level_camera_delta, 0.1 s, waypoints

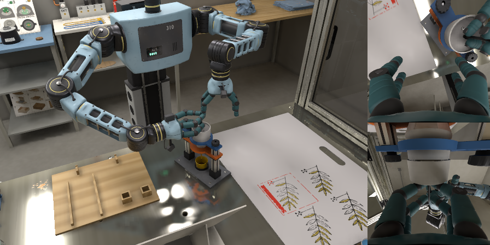R 33 567 827, 91 0 41, -41 1 91, 3, tips 19 -9 131, 19 10 131, -19 10 131, -19 -9 131. L 106 575 891, 0 100 0, -100 0 -3, 100, tips 18 58 131, 19 -58 131, -19 -57 131, -19 58 131. Base. Camera 794, -2 57 82, 100 4 0

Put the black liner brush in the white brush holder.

R500500500501500501521t500485500i500514500m500514500r500485500 L500500500500500500501t500500500i500500500m500500500r500500500 B500500500
